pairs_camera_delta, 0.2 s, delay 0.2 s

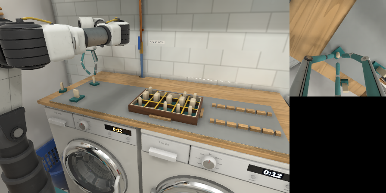R -338 -157 1120, 2 90 43, -30 41 -86, 30, tips 0 -22 199, 19 11 200, -18 11 200. Base. Camera 427, -2 -90 -43

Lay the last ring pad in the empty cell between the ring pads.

position x=+0 y=+28 z=+12 rotation rx=+0.0 ry=-0.2 rz=-0.1 grip=-10 thumb thumb_x=+0 thumb_y=+5 thumb_z=+0 index index_x=-4 index_y=-3 index_z=+0 middle middle_x=+4 middle_y=-3 middle_z=+0 | base forward=+0 left=+0 turn_left=+0.0
